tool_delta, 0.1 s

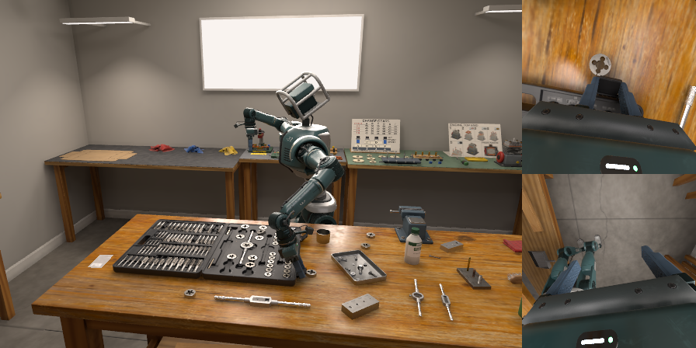R -70 516 2262, 0 100 -1, -7 1 100, 110. L 143 731 1190, 40 92 -6, -15 0 -99, 36. Base. Camera 756, 0 29 96, 100 1 0

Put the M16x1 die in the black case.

R500500500 L499499498500511500496
